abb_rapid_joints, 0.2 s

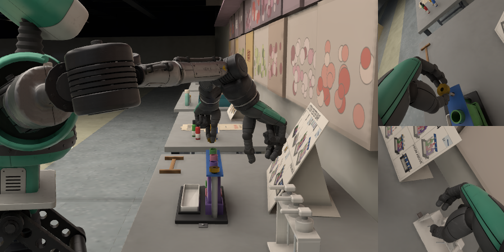R joints 126 70 -117 112 81 -57 34, 518 -263 1065, 0 0 -100, 98 21 0, 38, tips 15 20 125, 24 74 125, 7 74 126, -10 40 66, -22 40 59. L joints 104 21 -100 80 72 -111 131, 552 135 1028, 0 1 -100, -23 -97 -1, 19, tips 14 -31 124, 24 -64 125, 6 -66 125, -10 -43 56, -22 -42 51. Torso joints 285. Base. Camera 83 -1092 1297, 30 94 -17, 95 -31 -1
T_ROB_R: MoveAbsJ [126.5,69.5,-116.8,112.1,81.3,-57.1,34.0], vmax, fine, tool0;
T_ROB_R: g_MoveTo 38.1;
T_ROB_R: Set_thumb [14.8,20.4,124.5];
T_ROB_R: Set_index [24.1,73.5,125.1];
T_ROB_R: Set_middle [6.5,73.6,125.5];
T_ROB_R: Set_ring [-9.9,40.0,65.9];
T_ROB_R: Set_little [-21.6,39.5,59.0];
T_ROB_L: MoveAbsJ [104.1,21.1,-99.9,80.1,72.2,-110.8,130.6], vmax, fine, tool0;
T_ROB_L: g_MoveTo 18.9;
T_ROB_L: Set_thumb [14.4,-30.8,123.8];
T_ROB_L: Set_index [23.5,-63.7,125.0];
T_ROB_L: Set_middle [5.7,-65.6,125.1];
T_ROB_L: Set_ring [-10.1,-42.6,55.8];
T_ROB_L: Set_little [-21.9,-41.6,51.2];
Set_torso [284.9];
Set_base [0.0,0.0,0.0];

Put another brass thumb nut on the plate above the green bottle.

T_ROB_R: MoveAbsJ [126.7,69.5,-116.7,112.1,81.5,-57.3,33.9], vmax, fine, tool0;
T_ROB_R: Set_thumb [15.0,20.5,124.6];
T_ROB_R: Set_middle [6.5,73.7,125.5];
T_ROB_R: Set_ring [-9.9,39.9,65.9];
T_ROB_R: Set_little [-21.7,39.7,59.0];
T_ROB_L: MoveAbsJ [105.0,19.0,-101.6,78.2,75.0,-110.6,132.8], vmax, fine, tool0;
T_ROB_L: g_MoveTo 3.5;
T_ROB_L: Set_thumb [15.4,-48.9,117.8];
T_ROB_L: Set_index [21.8,-54.8,122.1];
T_ROB_L: Set_middle [5.7,-54.2,120.9];
T_ROB_L: Set_ring [-10.6,-42.1,56.2];
T_ROB_L: Set_little [-21.2,-40.8,51.9];
Set_torso [283.2];
Set_base [0.0,0.1,0.0];
